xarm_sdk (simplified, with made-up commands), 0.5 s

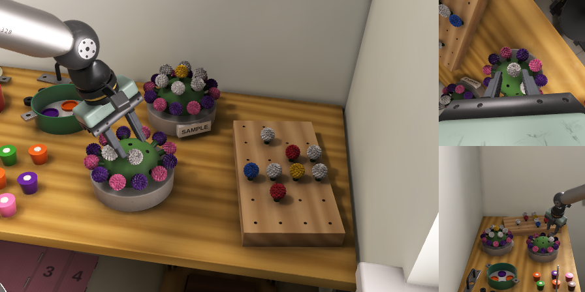R 484 -59 154, 13 -30 -95, -76 58 -29, 38. Camera -218 -307 736, 78 9 -62, 14 -99 4
arm.set_servo_cartesian([484.5, -58.9, 154.4, -163.0, -8.6, -129.6])
arm.set_gripper_position(297)

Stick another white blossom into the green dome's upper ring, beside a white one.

arm.set_servo_cartesian([509.0, -155.0, 164.8, -166.4, -14.7, -125.3])
